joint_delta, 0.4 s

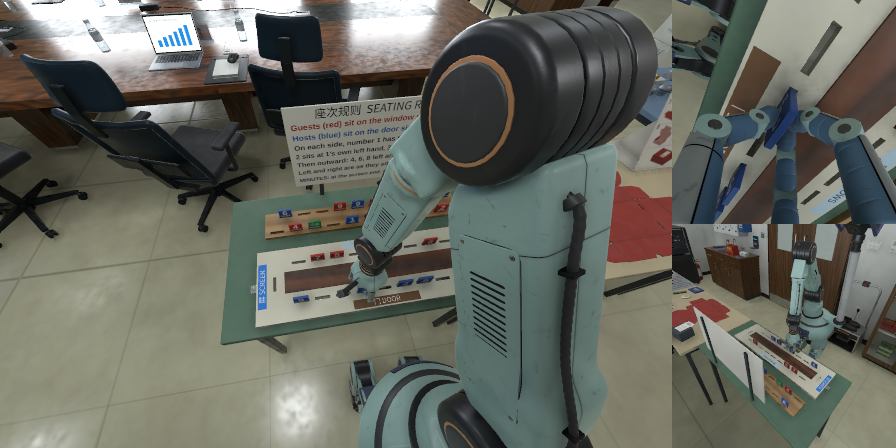R joints -19 26 140 -16 8 29, 272 104 31, -1 0 -100, 100 9 -1, 3, tips 0 -13 145, 5 6 144, -5 5 144. Torso joints 278. Base. Camera 43 205 719, 55 -4 -83, -7 -100 0

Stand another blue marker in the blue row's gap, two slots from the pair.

R501517497468486532514t500522487i478485480m522485481
